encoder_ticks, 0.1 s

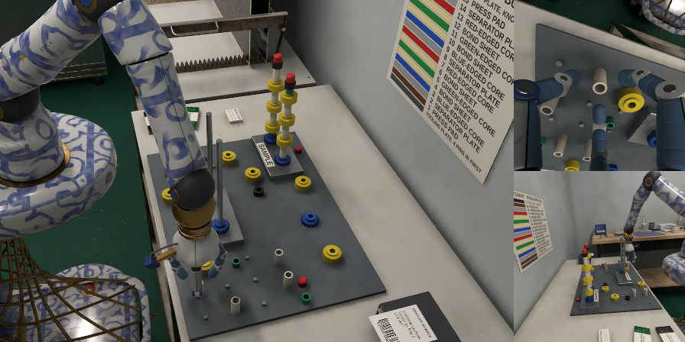R joints 27 40 -18 115 25 28 -145, 370 -278 62, 0 -1 -100, 13 99 -1, 49, tips 0 -32 147, 28 16 147, -28 16 147. Torso joints 508. Base. Camera 313 -898 913, 19 72 -67, 97 -22 4
2353,2508,1842,3356,2328,2367,398,49,0,-32,147,28,16,147,-28,16,147,508,0,0,2048

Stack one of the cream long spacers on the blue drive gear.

2362,2525,1855,3354,2334,2349,394,39,0,-27,147,23,13,147,-24,13,147,508,0,0,2048
